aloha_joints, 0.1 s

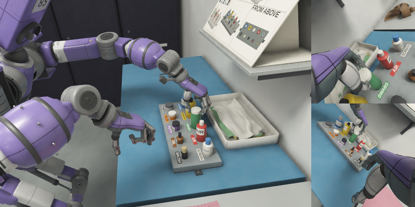R joints 118 83 -79 128 -103 64 -151, 459 -267 162, 0 -1 -100, 94 34 0, 80, tips 15 -1 124, 24 94 125, 6 94 125, -10 41 66. L joints 124 5 -102 51 84 -46 24, 709 -49 104, 3 -1 -100, -89 45 -3, 33, tips 15 -20 124, 24 -69 125, 6 -68 125, -10 -43 56. Torso joints 356. Base. Camera 501 -762 597, 6 85 -52, 99 -12 -8
[2.169, 0.096, -1.785, 0.888, 1.473, -0.800, 0.427, 0.35, 0.015, -0.020, 0.124, 0.024, -0.069, 0.125, 0.006, -0.068, 0.125, -0.010, -0.043, 0.056, 2.067, 1.451, -1.373, 2.243, -1.789, 1.114, -2.636, 0.83, 0.015, -0.001, 0.124, 0.024, 0.094, 0.125, 0.006, 0.094, 0.125, -0.010, 0.041, 0.066, 0.356, 0.000, 0.000, 0.000]

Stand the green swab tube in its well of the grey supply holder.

[2.158, 0.094, -1.787, 0.883, 1.465, -0.792, 0.428, 0.19, 0.016, -0.034, 0.121, 0.023, -0.062, 0.124, 0.006, -0.062, 0.123, -0.010, -0.043, 0.056, 2.068, 1.451, -1.372, 2.243, -1.789, 1.114, -2.636, 0.83, 0.015, -0.001, 0.124, 0.024, 0.094, 0.125, 0.006, 0.094, 0.125, -0.010, 0.041, 0.065, 0.356, 0.000, 0.000, 0.000]
